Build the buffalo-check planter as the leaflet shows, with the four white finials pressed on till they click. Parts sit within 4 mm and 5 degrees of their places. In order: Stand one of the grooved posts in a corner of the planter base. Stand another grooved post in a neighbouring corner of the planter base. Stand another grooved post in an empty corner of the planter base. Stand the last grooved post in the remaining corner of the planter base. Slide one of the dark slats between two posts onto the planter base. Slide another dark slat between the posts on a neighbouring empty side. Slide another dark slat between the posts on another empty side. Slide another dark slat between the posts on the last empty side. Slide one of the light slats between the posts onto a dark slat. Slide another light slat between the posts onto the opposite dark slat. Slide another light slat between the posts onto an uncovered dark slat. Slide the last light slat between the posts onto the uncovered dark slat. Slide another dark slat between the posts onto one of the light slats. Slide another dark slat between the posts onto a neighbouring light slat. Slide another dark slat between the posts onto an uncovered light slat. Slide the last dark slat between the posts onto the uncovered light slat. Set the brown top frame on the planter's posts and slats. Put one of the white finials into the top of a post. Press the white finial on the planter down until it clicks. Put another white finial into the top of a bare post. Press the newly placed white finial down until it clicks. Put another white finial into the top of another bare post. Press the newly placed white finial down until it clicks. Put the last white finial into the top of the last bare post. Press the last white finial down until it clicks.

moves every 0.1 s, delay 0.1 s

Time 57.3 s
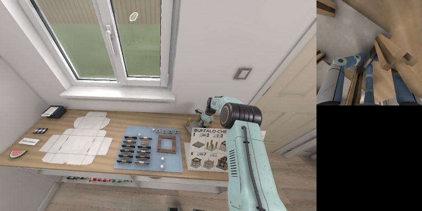C543 R595686386501600499593500537023t500480647i516510647m484510646e575576316

Ri501500500
hold
R500494500
R500484500
R500470500
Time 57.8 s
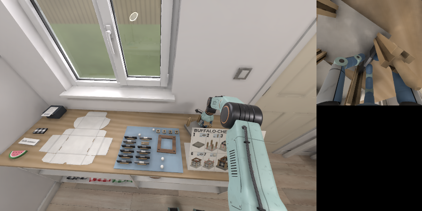C543 R594683386501600499593500537024t500480647i517510647m483510646e574574315

R500457499
R499451499
R497454498
R488462495500498500500
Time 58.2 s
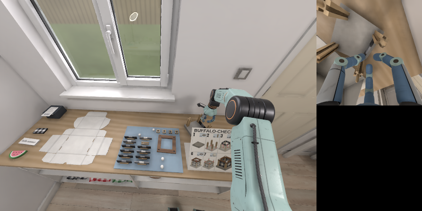C543 R594664386501600500593500537024t500480647i517510647m483510646e573562311

R474471491500494500500
R461481486499489500500
R453491483499487500500
R449497482500486500500
